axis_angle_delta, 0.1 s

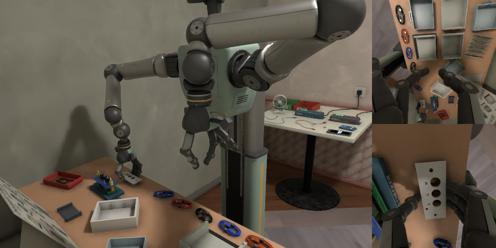R 347 -304 26, -4 -1 -100, -99 -14 4, 50, tips 0 -35 145, 23 33 147, 0 33 147, -23 33 147. L 415 323 345, 1 1 -100, 100 0 1, 18, tips 0 18 145, 23 -103 129, 0 -17 147, -23 -103 129. Base. Camera 814 805 645, -57 -76 -30, -79 61 -5

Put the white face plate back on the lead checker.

right gripper: 3.5; thumb: 0.0 0.6 -0.1; index: 0.0 -0.2 0.0; middle: 0.0 -0.2 0.0; ring: 0.0 -0.2 0.0
left position: 0.0 0.0 0.0; gripper: 1.8; thumb: 0.0 0.0 0.0; index: 0.0 0.0 0.0; middle: 0.0 -0.1 0.0; ring: 0.0 0.0 0.0
base: 0.0 0.0 0.0
